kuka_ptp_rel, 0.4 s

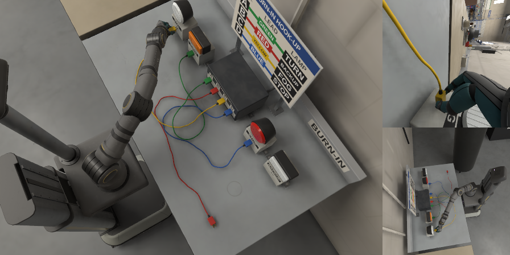R joints -17 58 44 60 -55 20 -40, 582 449 51, 71 3 -71, -5 100 0, 9, tips 13 24 105, 13 53 105, 5 38 52. Torso joints 473. Base. Camera 241 -358 1255, 15 28 -95, 87 -49 0

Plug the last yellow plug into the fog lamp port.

PTP_REL {A1 0.07, A2 0.17, A3 0.19, A4 -0.24, A5 0.09, A6 0.14, A7 -0.32}
GRIP(0.0)
SET_thumb({thumb_x -1.3, thumb_y 0.0, thumb_z -0.2})
